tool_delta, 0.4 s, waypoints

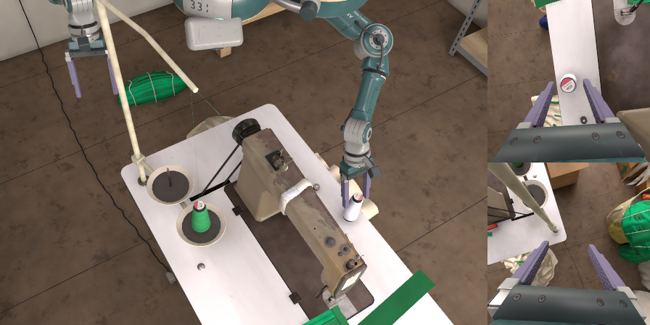R -339 941 849, 6 93 -37, -99 0 -15, 80. L 353 1172 681, 16 94 -30, -88 0 -48, 58. Camera 1268, 3 83 56, 100 -4 0

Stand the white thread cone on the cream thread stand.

R500500500 L500500510500500500462
